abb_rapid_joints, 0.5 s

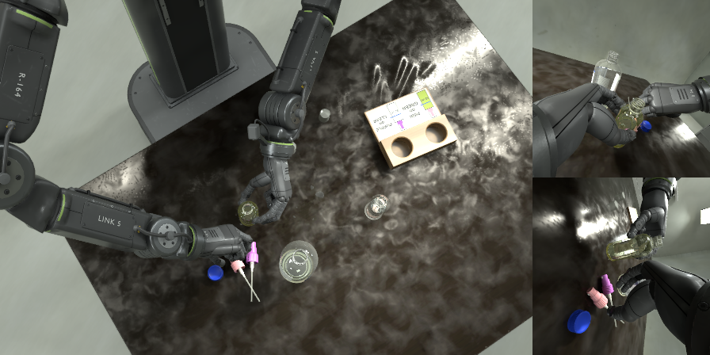R joints 73 51 -122 89 -20 6 48, 500 -208 64, 47 -1 -88, 2 100 0, 32, tips 13 17 105, 20 62 105, 5 62 105, -9 34 56, -18 33 50. L joints 12 10 -55 86 -16 -21 107, 452 -130 94, 13 -87 -47, -99 -15 1, 30, tips 12 -15 104, 20 -58 105, 5 -57 105, -9 -36 47, -18 -35 43. Torso joints 806. Base. Camera 662 -230 1287, -20 13 -97, 54 84 0
T_ROB_R: MoveAbsJ [72.5,50.9,-121.8,89.4,-20.2,6.3,47.6], vmax, fine, tool0;
T_ROB_R: g_MoveTo 32.4;
T_ROB_R: Set_thumb [12.9,16.8,104.6];
T_ROB_R: Set_index [19.5,61.8,104.9];
T_ROB_R: Set_middle [5.2,61.8,105.3];
T_ROB_R: Set_ring [-8.7,33.6,55.7];
T_ROB_R: Set_little [-18.3,33.2,50.5];
T_ROB_L: MoveAbsJ [11.9,9.8,-54.7,86.4,-16.2,-21.2,106.8], vmax, fine, tool0;
T_ROB_L: g_MoveTo 30.3;
T_ROB_L: Set_thumb [12.3,-14.7,104.3];
T_ROB_L: Set_index [20.5,-58.0,105.0];
T_ROB_L: Set_middle [5.1,-57.4,105.4];
T_ROB_L: Set_ring [-8.6,-36.2,46.7];
T_ROB_L: Set_little [-18.2,-34.8,42.8];
Set_torso [805.8];
Set_base [0.0,0.0,0.0];

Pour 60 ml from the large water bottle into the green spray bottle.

T_ROB_R: MoveAbsJ [64.9,50.0,-115.8,85.4,-20.7,7.5,44.1], vmax, fine, tool0;
T_ROB_R: g_MoveTo 32.6;
T_ROB_R: Set_thumb [13.0,16.7,104.6];
T_ROB_R: Set_index [19.5,62.0,104.9];
T_ROB_R: Set_middle [5.2,61.3,105.3];
T_ROB_R: Set_little [-18.1,33.2,50.6];
T_ROB_L: g_MoveTo 15.8;
T_ROB_L: Set_thumb [14.3,-35.0,99.4];
T_ROB_L: Set_index [19.0,-49.0,103.2];
T_ROB_L: Set_middle [4.7,-46.8,101.5];
T_ROB_L: Set_ring [-8.9,-35.6,47.1];
T_ROB_L: Set_little [-17.9,-34.8,42.9];
Set_base [-0.1,-0.2,0.0];
